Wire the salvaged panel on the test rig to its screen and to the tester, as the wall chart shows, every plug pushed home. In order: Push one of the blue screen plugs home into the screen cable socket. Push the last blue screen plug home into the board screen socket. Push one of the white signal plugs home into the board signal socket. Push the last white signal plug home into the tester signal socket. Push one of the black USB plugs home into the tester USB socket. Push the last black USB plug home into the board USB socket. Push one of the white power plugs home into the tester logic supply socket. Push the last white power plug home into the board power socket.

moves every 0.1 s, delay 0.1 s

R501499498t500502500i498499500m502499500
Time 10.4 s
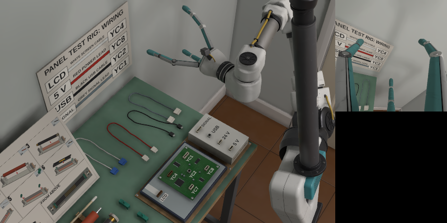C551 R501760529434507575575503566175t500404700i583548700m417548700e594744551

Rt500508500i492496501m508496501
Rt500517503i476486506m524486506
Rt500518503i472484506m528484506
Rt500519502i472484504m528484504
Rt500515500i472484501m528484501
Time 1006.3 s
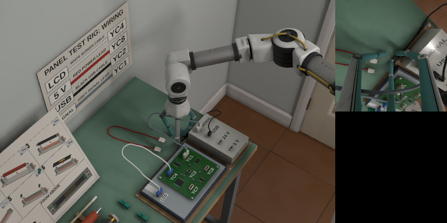C551 R506857507503600498584496445033t500477700i520511699m480511699e590767523

hold
hold
hold
Rt500503500i498499500m502499500
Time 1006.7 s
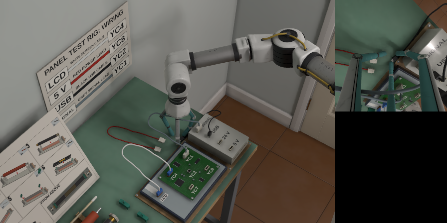C551 R506857507503600498584497445033t500477699i519511699m481511699e590767523

Rt500505500i496498500m504497500
Rt500505500
Rt500505500i496498500m504497500
Rt500505500i500501500m500501500
Rt500505500i500501500
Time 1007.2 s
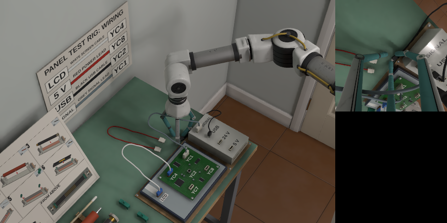C551 R506857507503600498584496445024t500484699i517509700m483509700e590767523

Rt500505500
Rt500505500
Rt500505500
Rt500505500
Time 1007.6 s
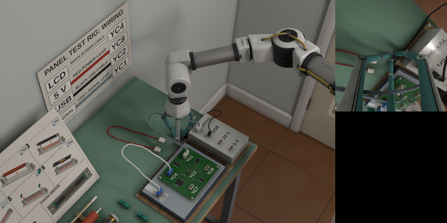C551 R506857507503600498584496445021t500490699i518510700m482510700e590767523

Rt500505500
Rt500505500
Rt500505500
Rt500505500
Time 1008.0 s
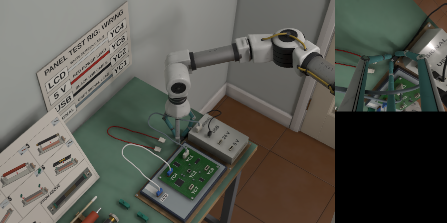C551 R506857507503600498584496445017t500497699i518510700m482510700e590767523

Rt500502499i496498499m504498499
Rt500505497i490494497m510494497
hold
Rt500503499i493496498m507496498
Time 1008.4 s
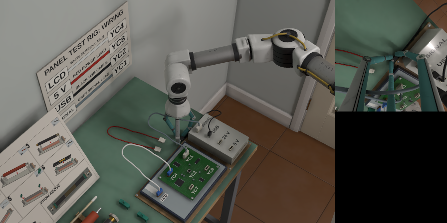C551 R506857507503600498584496445012t500501698i516508699m484508699e590767523

Rt500504499i492496498m508496498
hold
hold
Ri491496497m509496497
